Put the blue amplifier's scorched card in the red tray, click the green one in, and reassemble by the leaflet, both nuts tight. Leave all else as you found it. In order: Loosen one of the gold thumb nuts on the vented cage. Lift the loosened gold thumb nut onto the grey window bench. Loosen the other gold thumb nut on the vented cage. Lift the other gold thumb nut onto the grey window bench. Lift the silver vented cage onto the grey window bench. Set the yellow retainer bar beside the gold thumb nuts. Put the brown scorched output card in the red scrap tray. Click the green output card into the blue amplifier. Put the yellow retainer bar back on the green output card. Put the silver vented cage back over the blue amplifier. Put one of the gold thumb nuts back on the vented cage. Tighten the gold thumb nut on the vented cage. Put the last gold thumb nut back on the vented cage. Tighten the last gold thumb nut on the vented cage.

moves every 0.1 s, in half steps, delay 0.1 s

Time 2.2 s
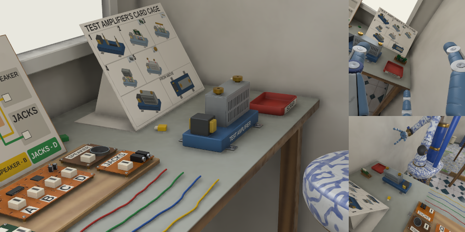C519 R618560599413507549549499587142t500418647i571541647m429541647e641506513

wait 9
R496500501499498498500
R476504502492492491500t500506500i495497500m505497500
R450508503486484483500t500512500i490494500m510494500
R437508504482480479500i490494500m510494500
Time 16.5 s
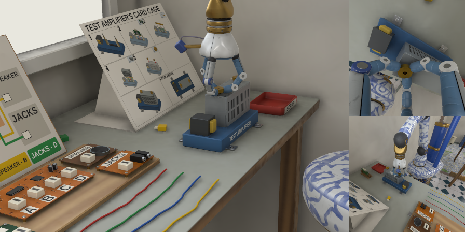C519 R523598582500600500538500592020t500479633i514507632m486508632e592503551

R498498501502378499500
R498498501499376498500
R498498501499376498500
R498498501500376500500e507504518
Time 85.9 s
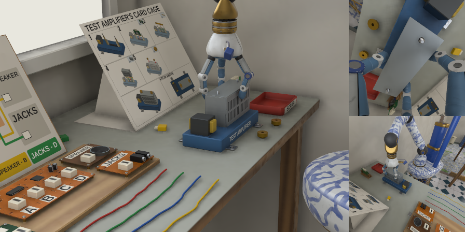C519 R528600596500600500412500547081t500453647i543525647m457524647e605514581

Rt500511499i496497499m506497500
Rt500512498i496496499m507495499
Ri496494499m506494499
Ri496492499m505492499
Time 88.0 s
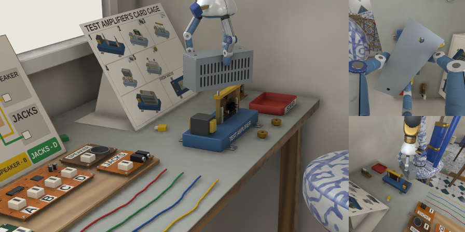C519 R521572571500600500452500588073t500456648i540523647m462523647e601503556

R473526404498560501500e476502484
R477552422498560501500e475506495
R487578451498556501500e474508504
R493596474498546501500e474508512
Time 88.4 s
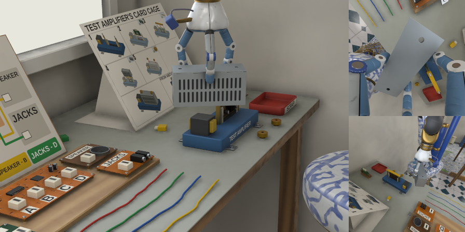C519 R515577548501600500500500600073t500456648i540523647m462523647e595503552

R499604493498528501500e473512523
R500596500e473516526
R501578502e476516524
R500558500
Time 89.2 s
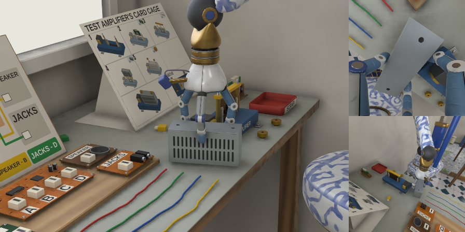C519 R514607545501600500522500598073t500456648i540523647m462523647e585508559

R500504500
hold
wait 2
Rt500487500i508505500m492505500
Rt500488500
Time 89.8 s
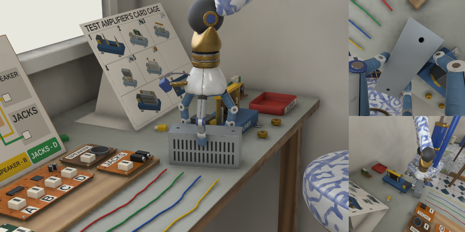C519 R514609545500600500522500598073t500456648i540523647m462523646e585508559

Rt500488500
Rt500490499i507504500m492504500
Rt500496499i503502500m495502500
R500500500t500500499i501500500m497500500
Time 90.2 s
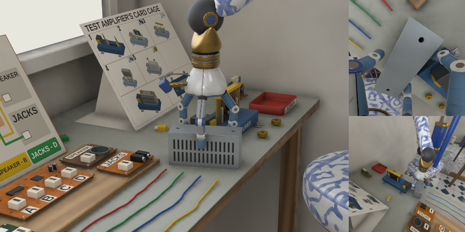C519 R514609545500600500522500598094t500443648i547528647m454528647e585508559

hold
Rt500502500
Rt500501500
Rt500501500
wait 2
R500480500t500505500i496497500m505497500
R501458502500498500500t500511500i491495500m510494500
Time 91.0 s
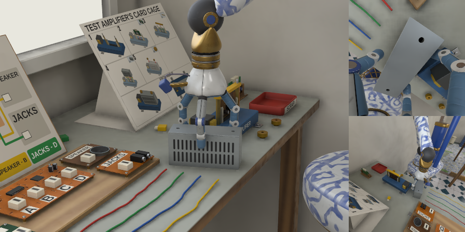C519 R514609545500600500522500598097t500444647i549528647m451528647e585508559

R502430506500484500500t500511500i490494500m510494500
R505414515500464500500t500509498i490494496m510494495e536486490
R514420544502450499500t500510493i491495493m507496495
R523438573500442497500t500504497i496498496m505497495
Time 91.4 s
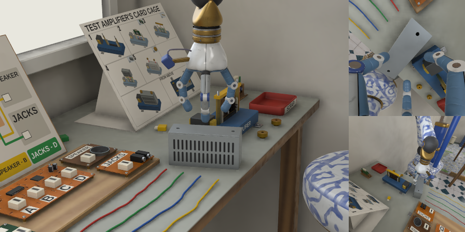C519 R514596546500600500510500600074t500455646i539522646m462522646e591505556

R530464593500438497500t500504496i498499498m502499498
R535488602499438498500t500503500i496498499m505497498e534504537
R536500606499438498500t500502498i499499498m501499498e532512549
R536500609502438499500t500502499i497498499m503498499e530516553
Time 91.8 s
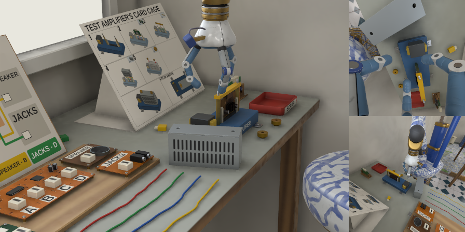C519 R521587566500600499462501592059t500462641i533519641m468519641e599504559

R536500609502438499500t500505498i493496498m506496498
R535504605502438499500t500499499i501501499m499501500
R529520589502444499500m497502500
R522536565502452499500t500497500
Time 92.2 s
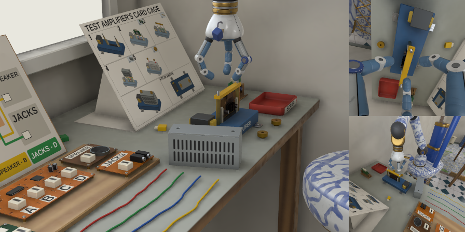C519 R528588588500600499426500567053t500464640i529517639m471517639e606508571

R512542535502464499500
R505538512502476499500e501518528
R500530500502488499500
R500520500
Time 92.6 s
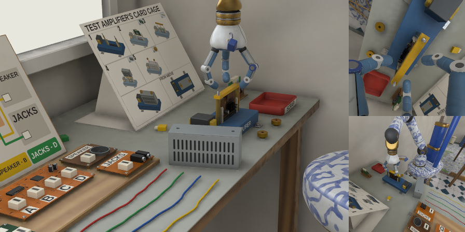C519 R530596595501600499412501548060t500462640i533519639m467519640e608513580

R500510500
hold
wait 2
Rt500502503i497498501m503498501
hold
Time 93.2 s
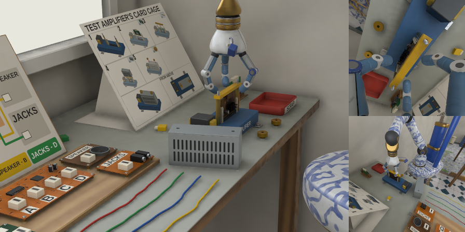C519 R530598595501600500412501547060t500462640i533519639m467519640e607514581

Rt500502503m503498501
Rt500502503i497498501m503498501
Rt500502503i497498501m503498501
Rt500502503
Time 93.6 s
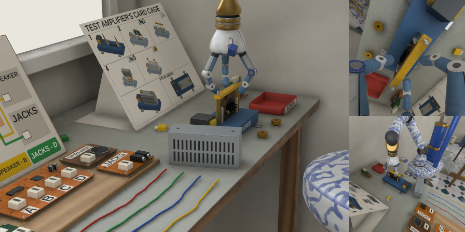C519 R530598595501600500412501547054t500464643i530517640m470517641e607514581

Rt500502502i497498501m503498501
Rt500502502i497498501m503498501
Rt500503502
Rt500504501i497499501m503499501
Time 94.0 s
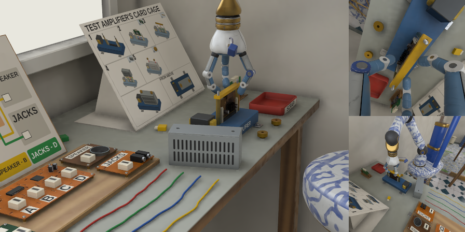C519 R530598595501600500412501547047t500467647i527515642m473515642e607514581

Rt500505501i497499501m503499501
Rt500505501i497498501m503498501
Rt500505501i497498501m503498501
Rt500506500i497498501m503498501
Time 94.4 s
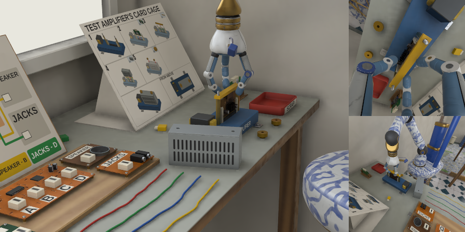C519 R530598595501600500412501547039t500472648i524514643m476514643e607514581

Rt500507499i497498501m503498501
Rt500508499i497498501m503498501
Rt500507499i497498501m503498501
Rt500507499i497498501m503498501
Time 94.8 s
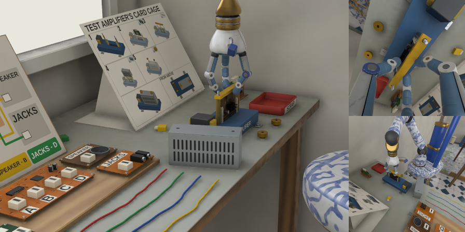C519 R530598595501600500412501547030t500480648i521512644m479512645e607514581

R502500499t500508498i497497501m502497501
hold
Rt500508498i499497501m500497501
Rt500508498i502496501m498497501
R500500500
R500492500
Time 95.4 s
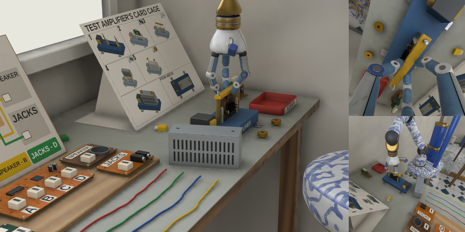C519 R530598595501600500412501547026t500485648i520513647m480513647e607514581

R500478500
R504458499
R513442497
R545450491e541476462
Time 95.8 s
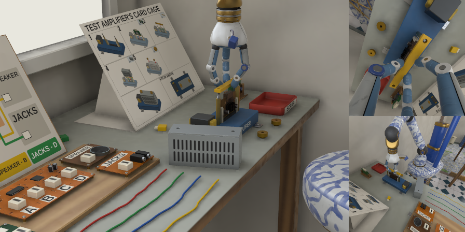C519 R531592595501600500412501547026t500485649i520513648m479513648e608513579

R578470486e566472448
R593504483e573476447
R592534481e568486460
R572566486
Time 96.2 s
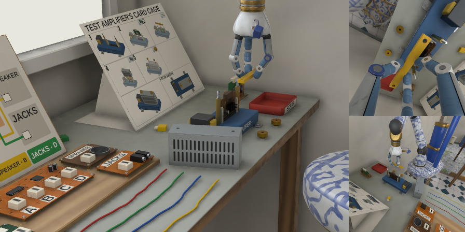C519 R546588592500600500412500547026t500485649i520513648m479513648e620507569

R547588491
R523594496
R510588497
R503574497500498500500
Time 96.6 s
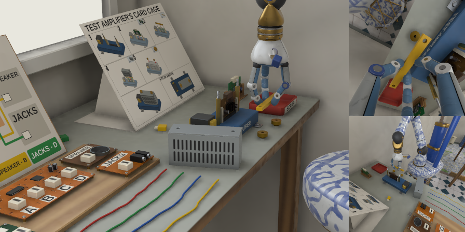C519 R555604590501600500412501548026t500485649i520513648m479513648e625507568

R500554500
R500536500
R500526500
R500518500
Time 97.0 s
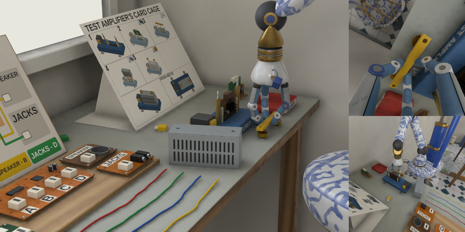C519 R555617590501600500412501547026t500485649i520513648m479513648e621510573

R500512500
hold
hold
Rt500498499i504502500m496502500
Rt500496499i503502499m497502499
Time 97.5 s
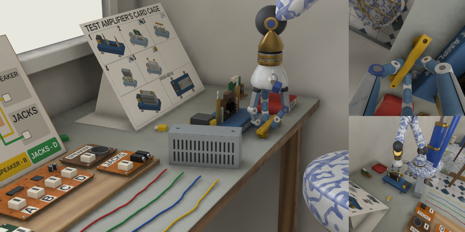C519 R555619590501600500412501547026t500485649i520513648m479513648e620510574

hold
Rt500496499i504502499m496502499
Rt500496499i505502500m495502500
Rt500496499i505502500m495502500
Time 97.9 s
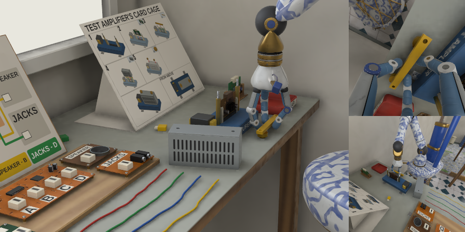C519 R555619590501600500412501547034t500481647i523515647m476515647e620510574

Rt500495499i504501500
Rt500494500
Rt500494500m499500500
hold
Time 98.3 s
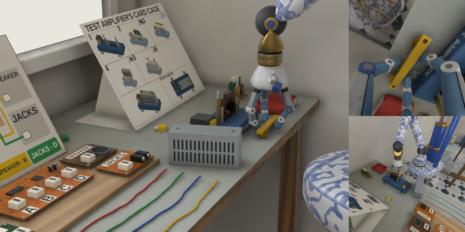C519 R555619590501600500412501547045t500474646i529517647m471517647e620510574

hold
R500482500e509498495
R500460500e517492483
R501432502e522486468
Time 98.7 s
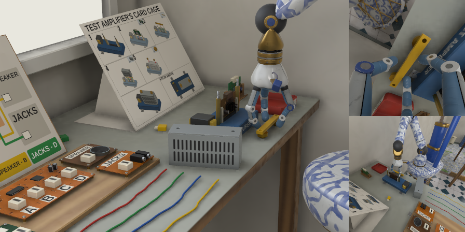C519 R555617590501600500412501547048t500472646i529517647m471517647e621510574

R498412501e526484459
R493400501e524486464
R484402503e510492478
R457418511e477496498
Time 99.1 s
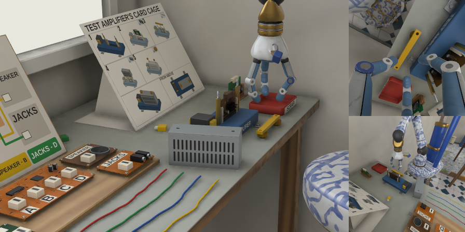C519 R554598590500600500412500547048t500472646i529517647m471517647e626507566

R426446516e445504521
R405476518e426516546
R402500521e423526558
R419526517e434530555
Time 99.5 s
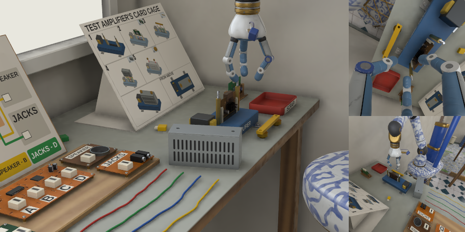C519 R541589593501600499412501547048t500472646i529517647m471517647e617508570

R445548510e454528542
R475548505e478520527
R491540502
R498528501
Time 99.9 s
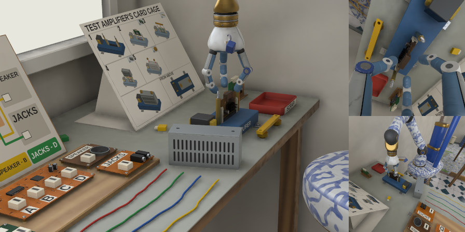C519 R529597595501600499412502547048t500472646i529517647m471517647e606514580

R500520500
R500510500
hold
hold
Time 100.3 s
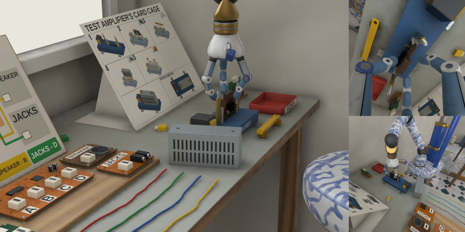C519 R529601595501600500412501547048t500472646i529517647m471517647e605515581

Rt500510500i491495500m509495500
Rt500516498i492496502m508495502
Rt500518497i492496502m508495502
Rt500519495i491495501m509495501
Rt500519494i489494499m511493498
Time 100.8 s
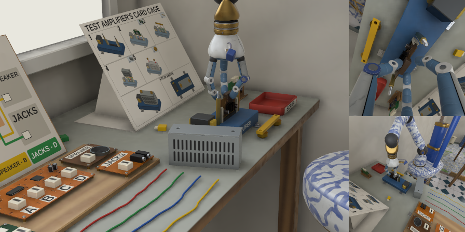C519 R529601595501600500412501547028t500484646i522513648m479512649e605515581

Rt500518494i488493497m513493497
Rt500520492i487492496m513492495
Rt500520491i490491496m513490494
R495502504i494491497m509489495
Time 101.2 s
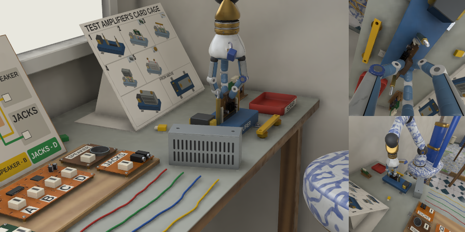C519 R530601595501600500412501547013t500488648i512511648m489510648e606514581

Ri497491498m505489496
Ri499492498m502490497
Ri500492499m501490498
hold
R498502501
R502500499
R502498499
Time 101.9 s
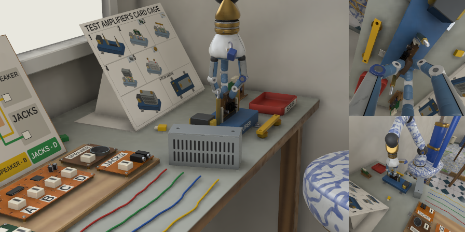C519 R530601595501600500412501547012t500488648i512510649m490510648e606514581

R500494500
R500488500
R500482500
R501474502
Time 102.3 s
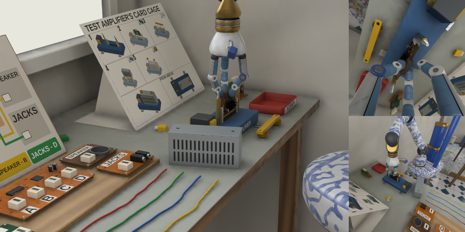C519 R530599595501600500412501547013t500489648i512511649m490511648e606514580

R501460502
R500436500e510488484
R501416502501500502500e514484477
R511408509505500509500e530476461
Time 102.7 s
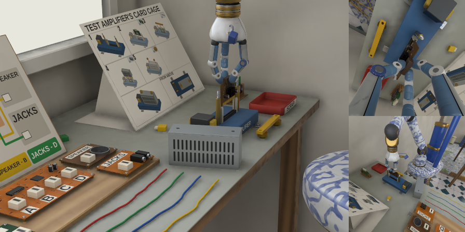C519 R530588595500600500412500547013t500489648i512512649m490511649e608512577

R523414520510502518500e549472447
R545444543511502522500e569478451
R565476563512500524500e585490467
R574496576512500524500e592504484
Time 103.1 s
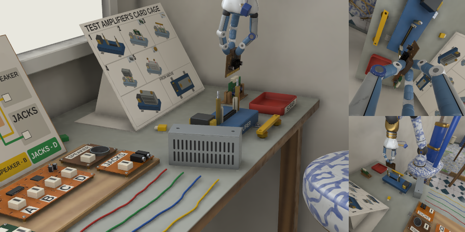C519 R536574601487599507413485547013t500489648i512512649m490511649e617507567

R577500577512500524500e597516493
R575502575514500522500e595524500
R574506576514500522500e594532501
R572520575514500522500
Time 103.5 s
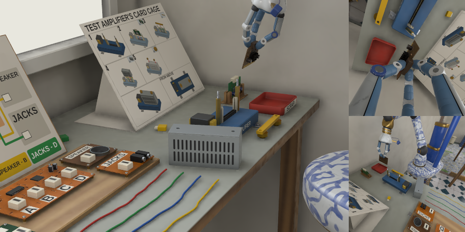C519 R551574618470594516417466544013t500489648i512512649m489511649e637509566

R567536569512500524500
R559556560514500525500
R549574548515502524500
R535582531514502522500
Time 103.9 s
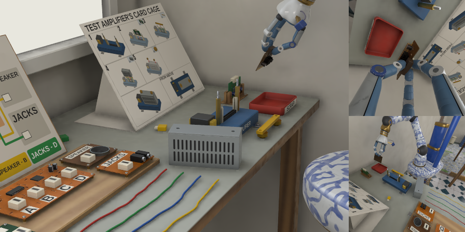C519 R563581631456587523424450541013t500489648i512512649m489512649e655518567

R520578517511500519500
R510564505507500515500
R503546500506500510500
R502524499
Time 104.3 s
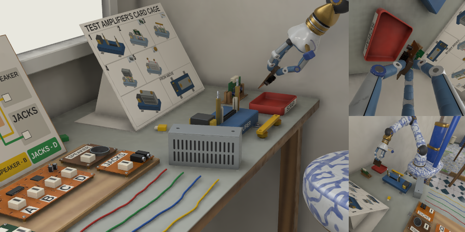C519 R567597636444577530432436536013t500489647i512512649m489512649e664526568

R500508500
hold
R499500498
R500502500
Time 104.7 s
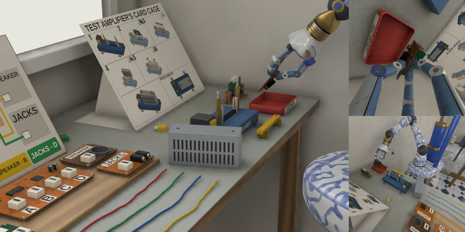C519 R567599636442576531433434536013t500489647i512512649m489512649e665526568

R499516498
R497532500
R497542500
R499540498
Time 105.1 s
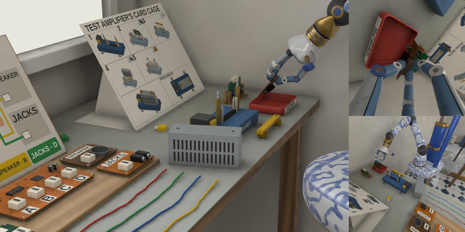C519 R567604636442576531433435536013t500489647i512512649m489512649e664526569

R502532499
R502524499
R500516500
R500510500
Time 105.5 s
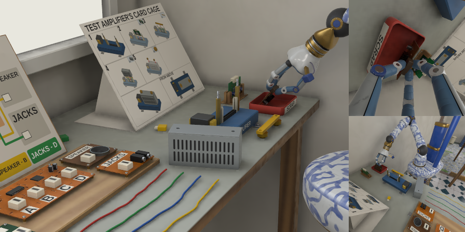C519 R567610636442576531433435536013t500489647i512512649m489512649e661526572

hold
hold
hold
Rt500490498i508505500m491505500
Ri509505500m492504499
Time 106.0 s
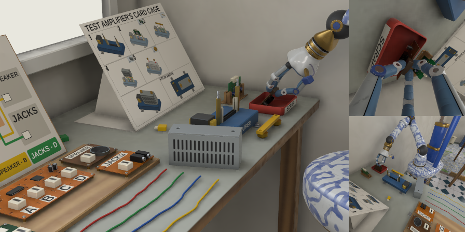C519 R567611636443576531433435536013t500489647i512512649m489512649e661526572

Rt500490497i508504499m492504499
Rt500489497i505503500m494504500
Rt500483501i499500501m499501501
Rt500487502i498499501m501500501
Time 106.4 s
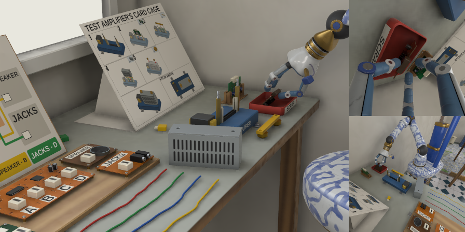C519 R567611636443576531433435536034t500476644i520516649m481516648e661526572

Ri497498501
hold
Rt500500501
hold
hold
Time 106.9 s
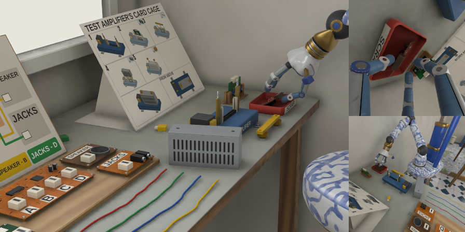C519 R567611636443576531433435536038t500465647i517515650m482515649e661526572

R503494497
R509488495
R516480491
R519472489e530510477
R513466494497500497500t500501500i501499499m499499500e523508480
